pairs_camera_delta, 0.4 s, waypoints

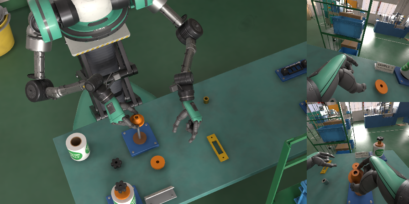R -69 70 1959, 71 34 62, 10 82 -56, 32, tips 16 15 124, 15 78 125, 6 45 63, -10 43 56, -22 41 51. L 117 130 1955, -40 87 29, -78 -49 40, 42, tips 15 -8 124, 15 -86 126, 6 -44 74, -10 -40 66, -22 -39 60. Base. Camera 1813, -7 -56 -82

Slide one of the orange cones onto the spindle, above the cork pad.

R: position x=+0 y=+4 z=+7 grip=-15 thumb thumb_x=+0 thumb_y=+14 thumb_z=-2 index index_x=+1 index_y=-13 index_z=-2 middle middle_x=+0 middle_y=-1 middle_z=+0 ring ring_x=+0 ring_y=+0 ring_z=+0 little little_x=+1 little_y=-1 little_z=+0 | L: position x=+0 y=+0 z=+0 grip=-1 thumb thumb_x=+0 thumb_y=+0 thumb_z=+0 index index_x=+0 index_y=-1 index_z=+0 middle middle_x=+0 middle_y=+0 middle_z=+0 ring ring_x=+0 ring_y=+0 ring_z=+0 little little_x=+0 little_y=+0 little_z=+0 | base forward=+0 left=+0 turn_left=+0.0
